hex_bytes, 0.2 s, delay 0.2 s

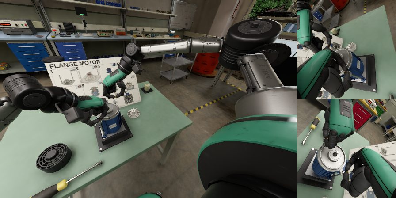R -134 303 365, 1 100 -1, -94 1 -33, 0, tips 17 35 107, 19 55 108, 6 44 65, -10 43 58, -22 41 52. L -168 327 249, 0 100 1, -48 1 -88, 0, tips 18 -35 107, 19 -55 107, 7 -45 64, -10 -42 58, -22 -41 52. Base. Head -33 32. Camera 491, 5 63 77, 100 -8 0

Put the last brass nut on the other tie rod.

7FD806822800800800FFE8067EE80080580E80B800800800800800800800800800800800800800800800FF2800800800800800800800800800800800800800800800800800800800800
